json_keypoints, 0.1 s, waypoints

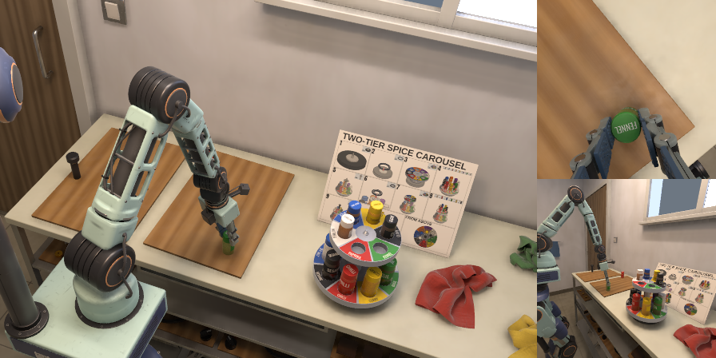R 430 -127 84, 22 -10 -97, -43 -90 0, 33. Base. Camera -556 -506 1302, 70 19 -68, 32 -94 6
{"arm": {"points": [403.6, -115.5, 200.4, 440.9, -103.6, 84.0, 418.2, -151.2, 83.8]}, "base": [0.0, 0.0, 0.000]}

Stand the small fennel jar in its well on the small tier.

{"arm": {"points": [402.8, -118.5, 228.6, 437.4, -110.4, 111.8, 418.1, -150.8, 111.9]}, "base": [-0.1, 0.1, 0.001]}
